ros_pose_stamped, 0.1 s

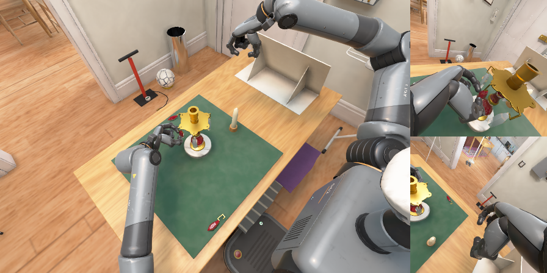R 571 -274 341, -11 -4 -99, 98 16 -11, 16, tips 17 23 107, 26 69 109, 6 44 74, -13 40 66. L 598 36 149, -38 -77 -51, -92 34 17, 4, tips 17 -31 108, 25 -57 109, 6 -44 69, -13 -41 61. Camera 240 243 762, 39 -37 -84, -72 -70 -3
right_pose: {position: {x: 0.5705, y: -0.2735, z: 0.3413}, orientation: {x: -0.646, y: -0.761, z: 0.052, w: 0.027}}
right_gripper: {position: 0.0162}
right_thumb: {thumb_x: 0.0173, thumb_y: 0.0235, thumb_z: 0.1073}
right_index: {index_x: 0.0260, index_y: 0.0688, index_z: 0.1090}
right_middle: {middle_x: 0.0056, middle_y: 0.0436, middle_z: 0.0744}
right_ring: {ring_x: -0.0131, ring_y: 0.0404, ring_z: 0.0663}
left_pose: {position: {x: 0.5978, y: 0.0359, z: 0.1491}, orientation: {x: 0.529, y: -0.691, z: 0.218, w: 0.442}}
left_gripper: {position: 0.0035}
left_thumb: {thumb_x: 0.0168, thumb_y: -0.0307, thumb_z: 0.1076}
left_index: {index_x: 0.0249, index_y: -0.0575, index_z: 0.1089}
left_middle: {middle_x: 0.0056, middle_y: -0.0440, middle_z: 0.0693}
left_ring: {ring_x: -0.0133, ring_y: -0.0411, ring_z: 0.0611}

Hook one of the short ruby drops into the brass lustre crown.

right_pose: {position: {x: 0.5706, y: -0.2743, z: 0.3411}, orientation: {x: -0.646, y: -0.761, z: 0.052, w: 0.027}}
right_gripper: {position: 0.0163}
right_index: {index_x: 0.0262, index_y: 0.0688, index_z: 0.1084}
right_middle: {middle_x: 0.0056, middle_y: 0.0436, middle_z: 0.0745}
right_ring: {ring_x: -0.0133, ring_y: 0.0408, ring_z: 0.0658}
left_pose: {position: {x: 0.5958, y: 0.0358, z: 0.1501}, orientation: {x: 0.575, y: -0.650, z: 0.256, w: 0.425}}
left_gripper: {position: 0.0000}
left_thumb: {thumb_x: 0.0173, thumb_y: -0.0333, thumb_z: 0.1066}
left_index: {index_x: 0.0250, index_y: -0.0552, index_z: 0.1079}
left_middle: {middle_x: 0.0056, middle_y: -0.0440, middle_z: 0.0698}
left_ring: {ring_x: -0.0133, ring_y: -0.0411, ring_z: 0.0610}
